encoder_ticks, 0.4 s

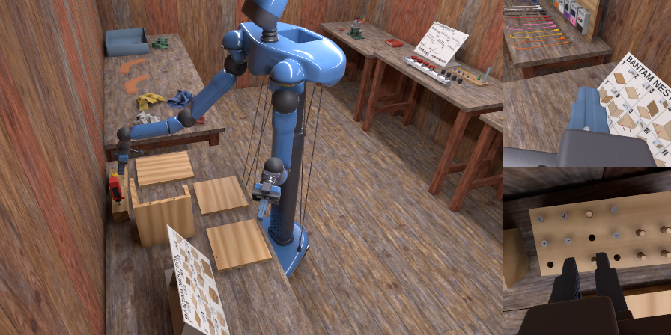R joints 13 40 49 0 -73 -1, 699 -355 97, 26 -5 -97, -20 -98 0, 20. L joints 49 -5 141 3 -62 -2, 398 559 395, 67 69 -27, 72 -70 0, 0. Torso joints 711. Base. Camera 903 1348 1300, -41 -69 -60, -87 50 2
2193,2497,2605,2051,1215,2036,20,2600,1996,3655,2082,1340,2023,0,711,0,0,2048

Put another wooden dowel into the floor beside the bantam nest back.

2193,2496,2619,2051,1202,2036,20,2602,2004,3661,2084,1325,2023,0,696,0,0,2048
